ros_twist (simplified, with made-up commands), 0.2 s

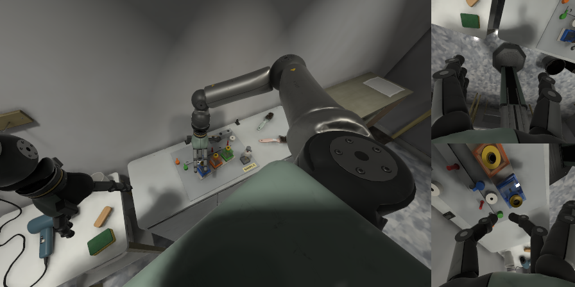R 488 -245 149, -1 15 -99, -86 51 9, 19, tips 0 -19 145, 23 100 131, 0 18 147, -23 101 130. L 391 124 381, 0 0 -100, 0 -100 0, 126, tips 0 76 145, 23 -74 147, 0 -74 147, -23 -74 147. Base. Head -39 53. Camera 112 -48 801, 46 -38 -80, -63 -78 0

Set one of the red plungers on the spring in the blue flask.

right_twist: {linear: {x: 0.126, y: -0.014, z: -0.044}, angular: {x: -0.17, y: 0.13, z: -1.05}}
right_gripper: {position: 0.019}
right_thumb: {thumb_x: 0.000, thumb_y: 0.000, thumb_z: 0.000}
right_index: {index_x: 0.000, index_y: 0.005, index_z: -0.003}
right_middle: {middle_x: 0.000, middle_y: 0.000, middle_z: 0.000}
right_ring: {ring_x: 0.000, ring_y: 0.000, ring_z: 0.000}
left_twist: {linear: {x: 0.002, y: 0.002, z: -0.001}, angular: {x: 0.00, y: 0.00, z: 0.00}}
left_gripper: {position: 0.126}
left_thumb: {thumb_x: 0.000, thumb_y: 0.000, thumb_z: 0.000}
left_index: {index_x: 0.000, index_y: 0.000, index_z: 0.000}
left_middle: {middle_x: 0.000, middle_y: 0.000, middle_z: 0.000}
left_ring: {ring_x: 0.000, ring_y: 0.000, ring_z: 0.000}
cmd_vel: {linear: {x: 0.000, y: 0.000}, angular: {z: 0.00}}
head: {pan: 0.00, tilt: 0.00}
